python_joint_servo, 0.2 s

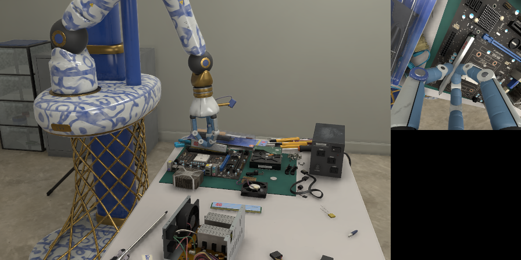R joints -85 44 11 117 -36 18 132, 40 422 39, 4 9 -100, 100 -9 4, 1, tips 0 -13 146, 7 3 146, -4 3 146. Torso joints 469. Camera 1198 653 497, -92 -21 -33, -22 98 -1
arm.servo_j([-1.477, 0.771, 0.201, 2.037, -0.636, 0.318, 2.306])
arm.gripper.move(0.001)
arm.move_thumb(0.000, -0.013, 0.146)
arm.move_index(0.007, 0.003, 0.146)
arm.move_middle(-0.004, 0.003, 0.146)
torso.move(0.469)

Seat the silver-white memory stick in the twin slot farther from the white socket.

arm.servo_j([-1.535, 0.786, 0.146, 2.043, -0.656, 0.278, 2.348])
arm.move_thumb(0.000, -0.001, 0.140)
arm.move_index(-0.009, -0.006, 0.135)
arm.move_middle(0.013, -0.007, 0.134)
